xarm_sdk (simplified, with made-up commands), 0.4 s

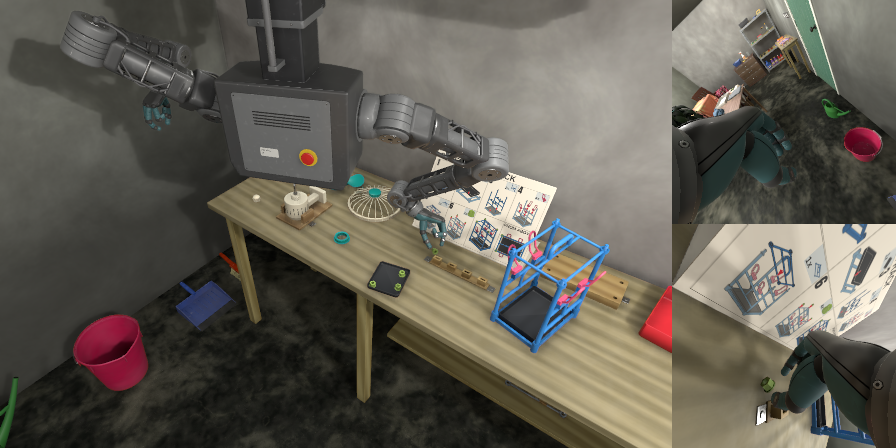R 230 -388 40, -50 -31 -81, 52 -86 0, 17, tips 15 25 124, 15 69 125, 6 44 74, -10 40 66. L 113 522 453, -1 1 -100, 95 -30 -1, 26, tips 15 -26 124, 24 -68 126, 6 -67 125, -10 -40 66. Base. Camera -968 -420 1078, 74 25 -63, 29 -96 -3
right.set_servo_cartesian([229.8, -387.6, 40.0, 179.9, 35.9, 31.2])
right.set_gripper_position(149)
right.move_thumb(15.1, 24.5, 124.0)
right.move_index(15.5, 69.2, 125.4)
right.move_middle(6.0, 43.6, 74.2)
right.move_ring(-10.0, 40.5, 65.9)
left.set_servo_cartesian([112.9, 522.3, 453.1, -179.5, -0.4, 72.6])
left.set_gripper_position(234)
left.move_thumb(15.0, -25.9, 124.4)
left.move_index(24.2, -67.5, 125.6)
left.move_middle(6.3, -67.2, 125.2)
left.move_ring(-10.0, -40.2, 65.7)
base.move(0.0, 0.0, 0.0)

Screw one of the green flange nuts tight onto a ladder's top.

right.set_servo_cartesian([229.4, -386.4, 17.4, 179.9, 35.9, 31.2])
right.set_gripper_position(155)
right.move_thumb(15.0, 23.6, 124.5)
right.move_index(15.2, 69.2, 125.4)
right.move_middle(5.9, 43.7, 74.4)
right.move_ring(-10.4, 40.4, 66.1)
left.set_servo_cartesian([113.0, 522.6, 453.2, -179.5, -0.4, 72.6])
left.set_gripper_position(237)
left.move_thumb(15.1, -25.1, 124.5)
left.move_index(24.3, -68.4, 125.8)
left.move_middle(6.3, -68.1, 125.5)
left.move_ring(-10.0, -40.6, 65.4)
